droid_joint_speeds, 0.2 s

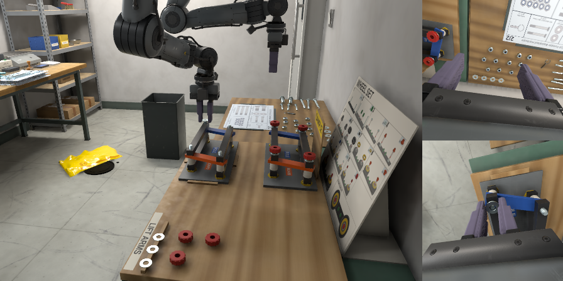R joints -10 5 -82 86 41 -76 131, 71 82 896, 0 0 -100, 100 1 0, 23. L joints -24 0 2 125 2 -101 -5, 292 262 1049, 0 0 -100, 0 100 0, 94. Torso joints 697. Base. Camera 298 -998 1267, -17 91 -38, 98 19 -1

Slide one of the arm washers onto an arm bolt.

[-0.04, -0.05, 0.07, -0.11, -0.07, 0.08, -0.01, 0.85, 0.00, 0.00, 0.01, 0.00, 0.00, 0.00, -0.01, 0.00, 0.000, 0.000, 0.000, 0.00]
